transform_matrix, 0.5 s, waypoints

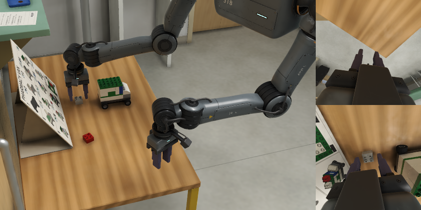R 380 -563 34, -1 0 -100, -88 47 0, 52. L 455 9 124, 0 0 -100, -100 2 0, 33. Base. Camera 1219 728 1183, -56 -55 -62, -72 70 3
right matrix: -0.466 -0.885 -0.005 0.380 -0.885 0.466 0.000 -0.563 0.003 0.004 -1.000 0.034; gripper: 0.052
left matrix: -0.019 -1.000 0.001 0.455 -1.000 0.019 0.002 0.009 -0.002 -0.001 -1.000 0.124; gripper: 0.033
base: 0.000 0.000 0.000

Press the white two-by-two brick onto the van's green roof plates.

right matrix: -0.458 -0.889 -0.005 0.380 -0.889 0.458 0.000 -0.564 0.003 0.004 -1.000 0.019; gripper: 0.017
